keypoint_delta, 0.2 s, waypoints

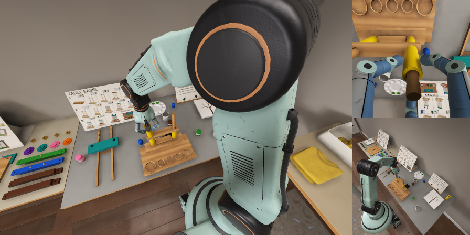R -143 506 322, -2 100 -2, -99 -1 16, 36, tips 0 -25 147, 23 13 146, -23 13 146. Base. Head -17 53. Camera 1562, 0 79 61, 100 0 0

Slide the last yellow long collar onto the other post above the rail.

R500500500504500499495499501t500498500i500501500m500501500 B500500500 E500500
